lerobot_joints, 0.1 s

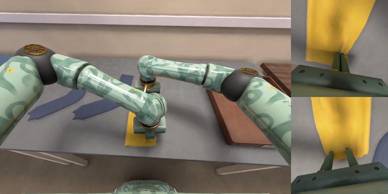R joints 87 10 -90 77 108 -102 -81, 525 -10 18, 0 0 -100, -2 100 0, 38. L joints 100 7 -111 114 104 -85 135, 342 -15 15, 0 0 -100, 3 -100 0, 2. Torso joints 258. Base. Head 0 52. Camera 175 0 486, 62 0 -79, 0 -100 0
{"right_j1.pos": 86.9, "right_j2.pos": 9.5, "right_j3.pos": -90.0, "right_j4.pos": 77.2, "right_j5.pos": 108.5, "right_j6.pos": -102.2, "right_j7.pos": -81.1, "right_grip.pos": 35, "left_j1.pos": 99.7, "left_j2.pos": 7.1, "left_j3.pos": -110.5, "left_j4.pos": 113.9, "left_j5.pos": 104.4, "left_j6.pos": -84.9, "left_j7.pos": 134.8, "left_grip.pos": 2, "t1.pos": 258.3, "forward.pos": 0.0, "left.pos": 0.0, "turn_left.pos": 0.0, "pan.pos": 0.0, "tilt.pos": 51.9}

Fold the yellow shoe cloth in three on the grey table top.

{"right_j1.pos": 87.3, "right_j2.pos": 10.1, "right_j3.pos": -89.8, "right_j4.pos": 77.5, "right_j5.pos": 109.1, "right_j6.pos": -102.6, "right_j7.pos": -81.2, "right_grip.pos": 36, "left_j1.pos": 99.5, "left_j2.pos": 7.1, "left_j3.pos": -110.7, "left_j4.pos": 113.8, "left_j5.pos": 104.3, "left_j6.pos": -84.9, "left_j7.pos": 134.8, "left_grip.pos": 5, "t1.pos": 258.3, "forward.pos": 0.0, "left.pos": 0.0, "turn_left.pos": 0.0, "pan.pos": 0.1, "tilt.pos": 52.0}
